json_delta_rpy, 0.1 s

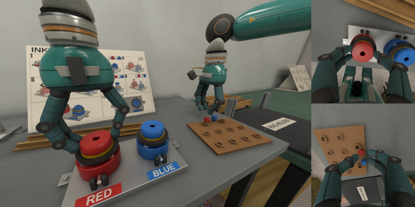R 434 -340 66, 0 -2 -100, 98 -17 0, 20, tips 0 -19 145, 12 18 147, -12 18 147. L 388 1 85, 0 0 -100, 7 -100 0, 49, tips 0 33 146, 12 -33 147, -12 -34 146. Base. Head -23 20. Camera 193 -37 208, 86 -37 -34, -40 -92 0

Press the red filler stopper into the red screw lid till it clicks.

{"left": {"position": {"x": -0.3, "y": -0.5, "z": -1.6}, "rotation": {"roll": 0.0, "pitch": 0.0, "yaw": -4.5}, "grip": 0.24, "thumb": {"thumb_x": 0.0, "thumb_y": -10.8, "thumb_z": -4.9}, "index": {"index_x": 0.0, "index_y": 8.6, "index_z": -2.8}, "middle": {"middle_x": 0.0, "middle_y": 8.7, "middle_z": -2.6}}}
